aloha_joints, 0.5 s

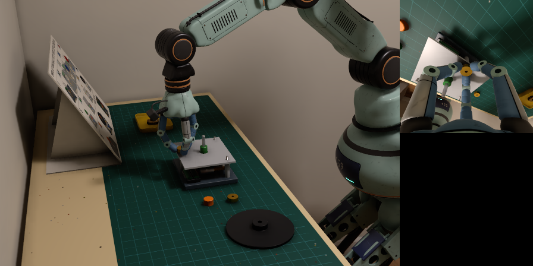R joints -14 33 70 -3 67 98, 561 139 74, -1 0 -100, 12 -99 0, 19, tips 0 -17 145, 15 8 146, -16 9 146. Torso joints 187. Base. Camera 779 1306 621, -20 -90 -40, -97 23 -3
[-0.241, 0.579, 1.218, -0.047, 1.176, 1.703, 0.13, 0.000, -0.017, 0.145, 0.015, 0.008, 0.146, -0.016, 0.009, 0.146, 0.187, 0.000, 0.000, 0.000]

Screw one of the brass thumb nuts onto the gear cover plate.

[-0.241, 0.576, 1.219, -0.045, 1.176, 2.844, 0.04, 0.000, -0.018, 0.146, 0.016, 0.009, 0.146, -0.017, 0.009, 0.146, 0.187, 0.000, 0.000, 0.000]
